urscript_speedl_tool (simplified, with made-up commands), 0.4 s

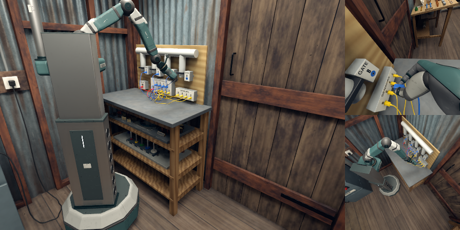R 25 259 1474, 28 58 77, 66 46 -59, 1, tips 15 35 124, 16 57 126, 6 45 63. Base. Camera 1325, 0 35 93, 100 -1 0

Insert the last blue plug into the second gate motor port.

speedl(in_tool([0.114, 0.040, 0.098, 0.02, 0.01, 0.03]), a=5)
rq_move(255)
set_thumb([0.007, -0.002, 0.002])
set_index([0.000, 0.000, 0.000])
set_middle([0.000, 0.000, 0.000])
set_base([0.000, 0.000, 0.000])
